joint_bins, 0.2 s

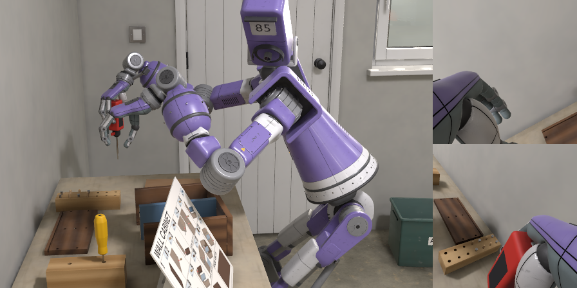R joints 96 22 -23 66 66 -94 -19, 643 -149 260, -11 17 -98, 71 71 4, 33, tips 0 22 122, 24 65 125, 6 74 126, -14 66 121. L joints 76 56 -14 126 42 -102 44, 520 321 324, 25 7 -97, -93 -25 -26, 36, tips 15 -22 125, 21 -72 126, 4 -72 125, -13 -73 122. Torso joints 390. Base. Camera 114 1845 791, 8 -95 -29, -100 -9 -1

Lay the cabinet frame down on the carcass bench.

128 128 128 128 128 128 128 48 128 128 128 128 128 128 128 128 128 128 128 128 128 128 128 128 128 128 128 95 128 128 128 128 128 128 128 128 128 128 128 128 128 139 147 147
